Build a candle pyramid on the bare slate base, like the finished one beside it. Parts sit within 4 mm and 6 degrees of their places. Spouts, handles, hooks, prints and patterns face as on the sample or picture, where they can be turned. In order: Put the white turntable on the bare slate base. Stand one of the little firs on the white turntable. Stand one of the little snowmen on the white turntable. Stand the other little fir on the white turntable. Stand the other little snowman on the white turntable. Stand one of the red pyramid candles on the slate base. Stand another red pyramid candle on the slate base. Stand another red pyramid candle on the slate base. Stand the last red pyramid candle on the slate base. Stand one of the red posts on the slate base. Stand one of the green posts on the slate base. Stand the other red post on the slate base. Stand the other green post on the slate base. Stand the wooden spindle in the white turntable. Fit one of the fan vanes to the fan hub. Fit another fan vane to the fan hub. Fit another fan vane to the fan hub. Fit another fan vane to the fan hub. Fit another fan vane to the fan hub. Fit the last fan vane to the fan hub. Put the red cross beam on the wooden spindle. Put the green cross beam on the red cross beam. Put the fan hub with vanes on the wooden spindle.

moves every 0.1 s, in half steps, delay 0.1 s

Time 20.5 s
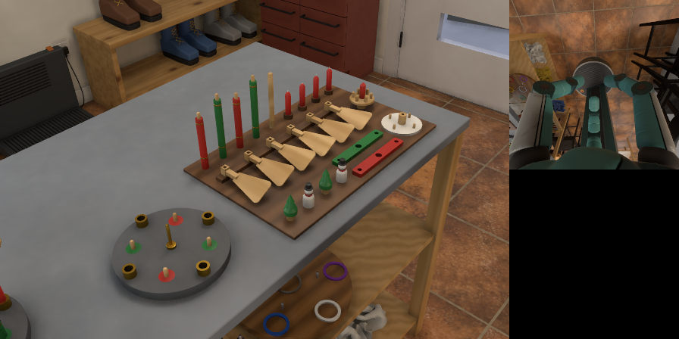C537 R695617408500600500520500402036t500474653i523513653m477513653e650598367

B502500503
B506500512
B511500522
R500502504 B515500532
B519501541
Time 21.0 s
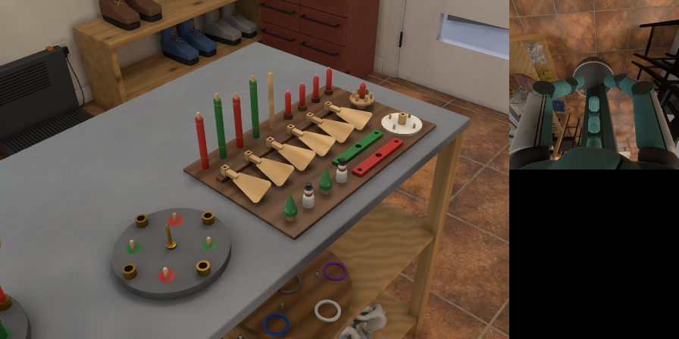C537 R694617412500600501522500402036t500474653i523513653m477513653e650598370

B523501550
R498500504 B527501556
B530502562
B533502568
B535502572
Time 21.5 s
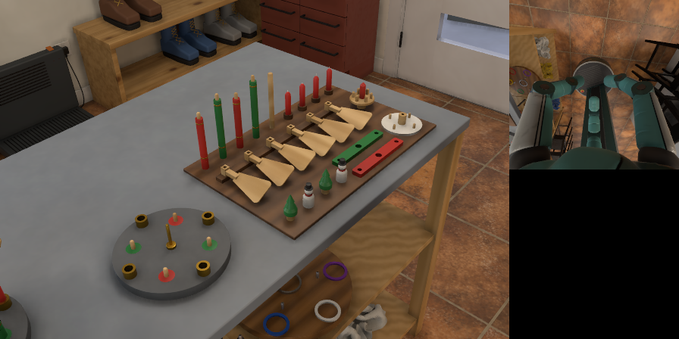C537 R682617439500600500540500408036t500474653i523513653m477513653e647598390

B537503576
B538503580
B539503581
B539503580
R497500501500498500500 B539503581
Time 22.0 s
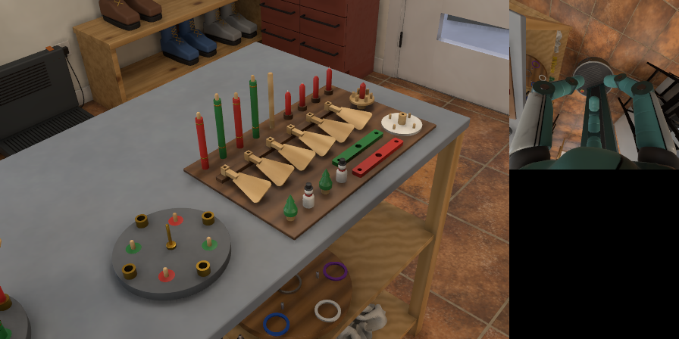C537 R656617476500600500565500424036t500474653i523513653m477513653e637598418

B538503579
B537503576
R499498497 B535503571
B532503566
B529502560
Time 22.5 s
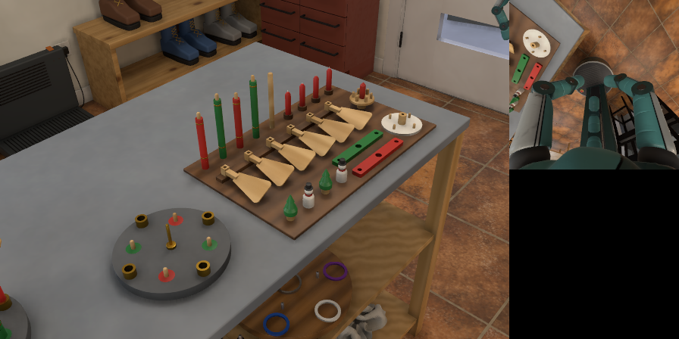C537 R619617503500600500585500447036t500474653i523513653m477513653e618598442

B526502553
B523502546
B519502538
R503500499500502500500 B514501529
B510501520
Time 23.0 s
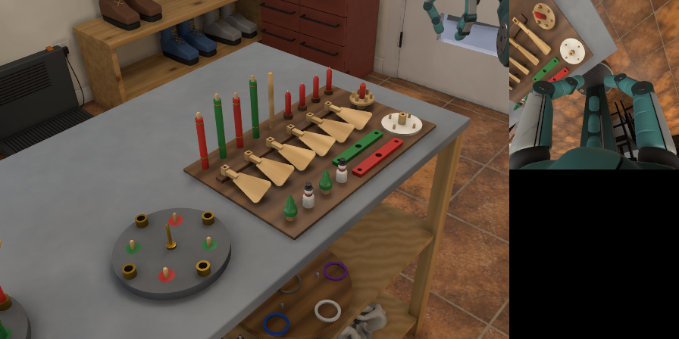C537 R590617514500600500593500464036t500474653i523513653m477513653e601598455

B506501512
R504498497
hold
hold
hold
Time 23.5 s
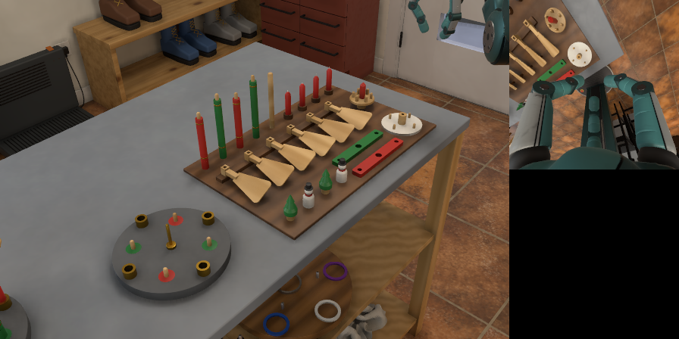C537 R585617516500600500594500467036t500474653i523513653m477513653e598598457

hold
B500500500
R500506500
R500516500e500516500
R501528498e499530502
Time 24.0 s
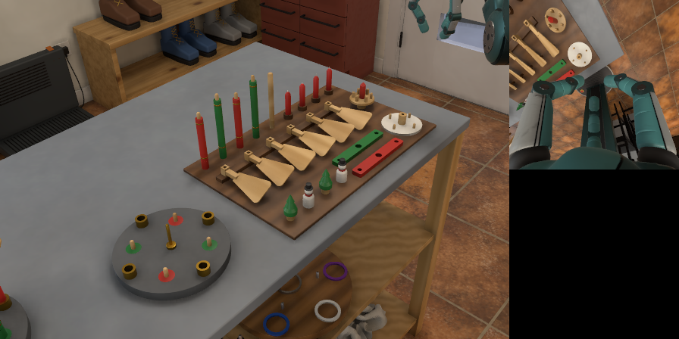C537 R585618516500600500594500467036t500474653i523513653m477513653e598598457

R500538500e499540502
R499546502e499542497
R500550500e500544496
R500548500e500544496
R501544498e501542498
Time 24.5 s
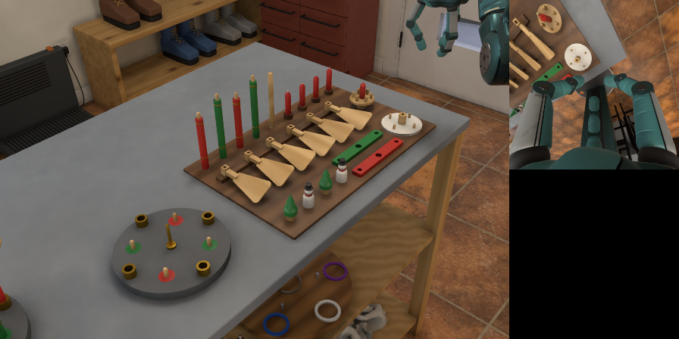C537 R585627516500600500594500467036t500474653i523513653m477513653e598608456

R501540498e500540500
R500538500e500540500
R500538500e499540502
R500540500e499540502
R500540500e500540500
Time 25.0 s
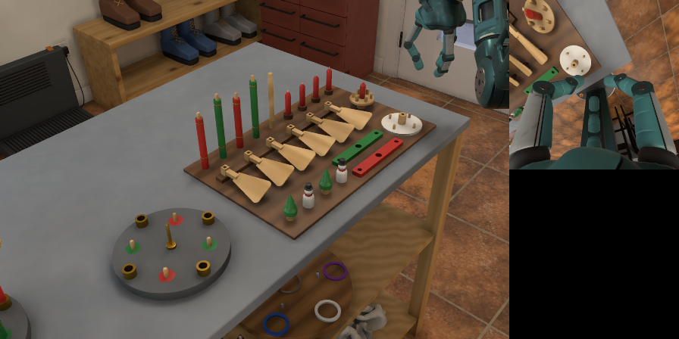C537 R586639516500600500594500467036t500474653i523513653m477513653e598619456

R500540500e500540500
R500540500e500540500
R500538500e499540502
R500540500e500542500
R500542500e500542500
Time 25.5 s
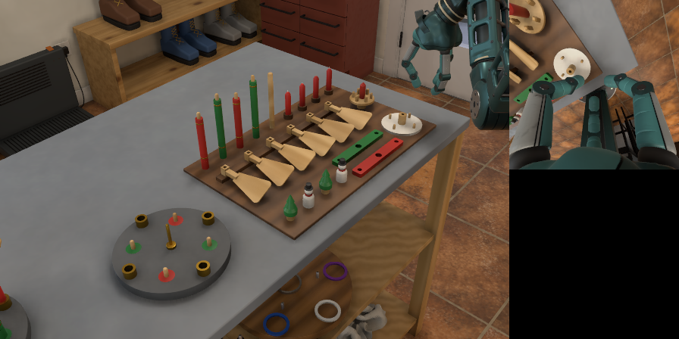C537 R586651516500600500594500467036t500474653i523513653m477513653e598630456

R500542500e500542500
R500536500e501540503
R498524499e501536507
R500512500e499520506
hold
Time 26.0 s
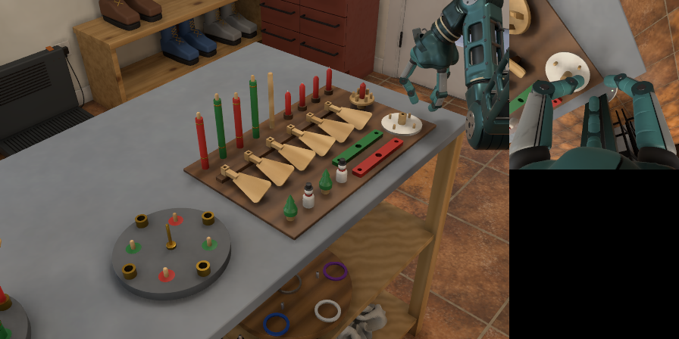C537 R585661516500600500594500467036t500474653i523513653m477513653e598641457

R500500500
hold
hold
hold
R497496501500506500500
R496490500500512500500
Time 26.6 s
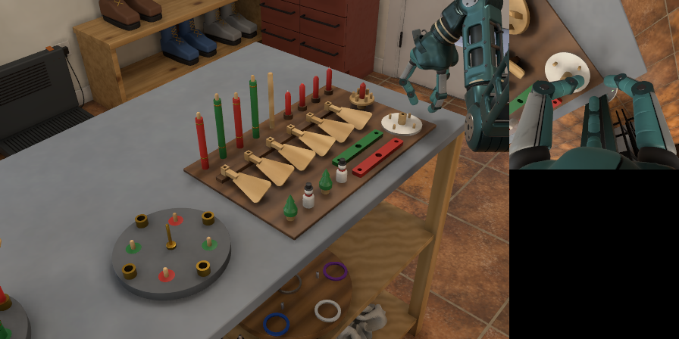C537 R585661516500600500594500467036t500474653i523513653m477513653e598642457

R490488497500518500500
R486492497500526500500
R481498497500532500500
R475500496500530500500
R462506491
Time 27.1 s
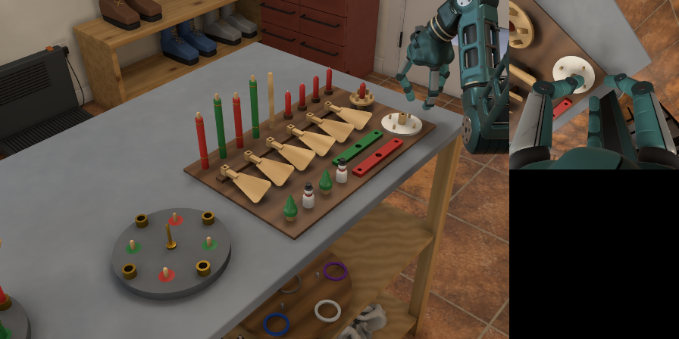C537 R583659516500600500586500449036t500474653i523513653m477513653e596643455

R452512488500498500500
R459516492500482500500
R473514495500474500500
R486514497500478500500
R494514499502486501500
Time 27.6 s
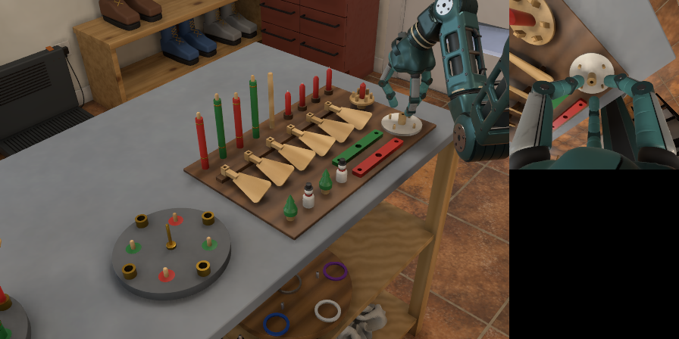C537 R573662514500600500588500452036t500474653i523513653m477513653e592644453

R498510499500492500500
hold
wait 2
R500500500
hold
hold
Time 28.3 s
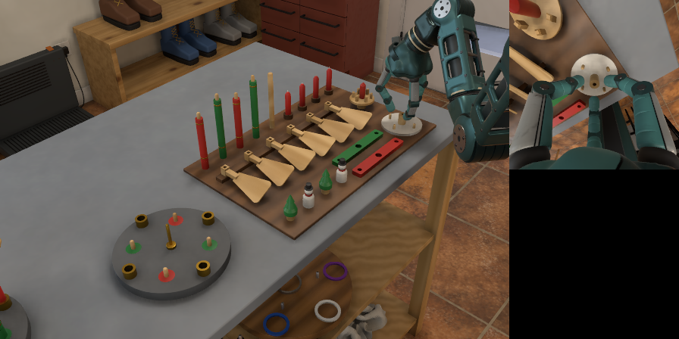C537 R572664513500600500591500459036t500474653i523513653m477513653e592644452

R500510500t500505500i496497500m504497500
R500520500
R500520500t500505500i495497500m505497500
R500512500t500505500i495497500m505497500
R500506500t500505500i495497500m505497500
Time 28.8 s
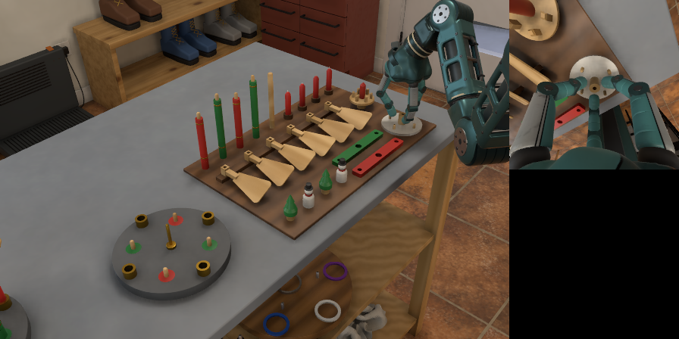C537 R572667514500600500591500459027t500478653i519511653m481511653e593645451

Rt500505500i495497500m505497500
Rt500505500i495497500m505497500
Rt500505500i495497500m505497500
Rt500503500i499500500m501500500
R500498500t500505498i493496496m507496496
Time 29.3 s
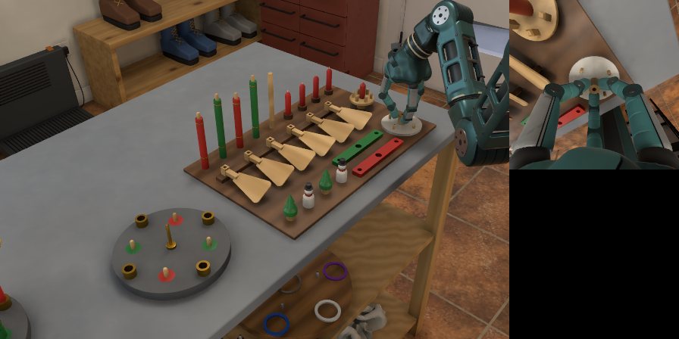C537 R572667514500600500591500459015t500485653i514508654m486508653e593645451

R500484500t500509495i486492492m513492492
R496468500502498501500t500513493i482490489m518490489
R476448494504490502500t500513493
R453438486505484503500m516491490
R431444473510476503500
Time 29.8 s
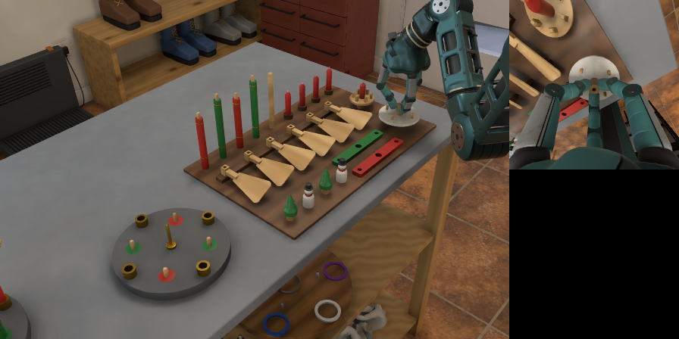C537 R568659513499600502593501463012t500486652i513507653m488507652e592643453

R418458459512470504500
R413470450511466506500
R413478445509466505500
R417484443509464505500
R418488441508464506500
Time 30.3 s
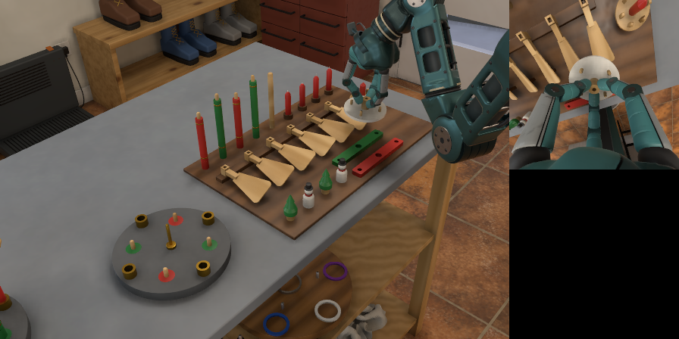C537 R546649501494599511599507491012t500486652i513507653m488507652e583643453

R419490439506466505500
R420492437504466505500
R419492435503464504500
R419492435503464504500
R420494433503464504500
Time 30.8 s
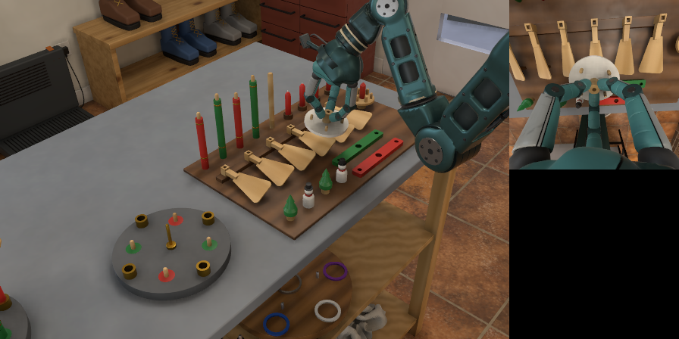C537 R524647484487598513596510525012t500486652i513507653m488507652e575643448

R420496433501466503500
R421496431501466503500
R421496431499468502500
R421498431500468500500
R422500429499468497500
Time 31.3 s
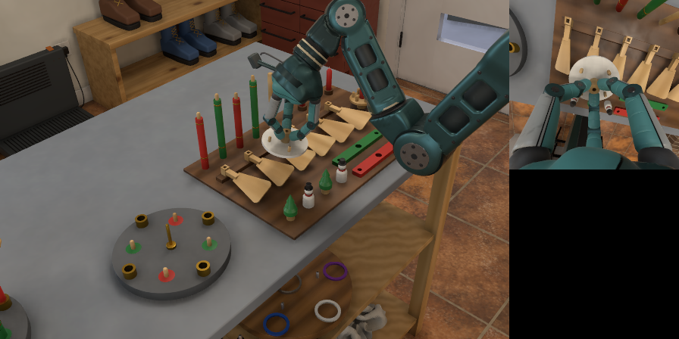C537 R504646468482598510585510551012t500486652i513507653m488507652e564641444

R423498428499470497500
R422498429499472497500
R422500429497474496500
R423500428498474495500
R423500428499474493500
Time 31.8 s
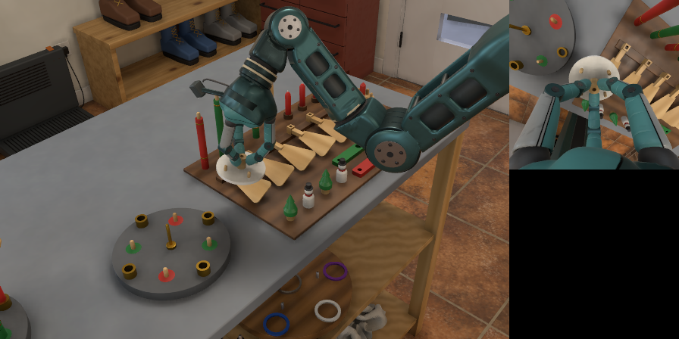C537 R481646446484599504567507574012t500486652i513507653m488507652e549635439

R423500428497476492500
R424502426498476490500
R424504426498478490500
R426504430498480490500
R433506438499482488500
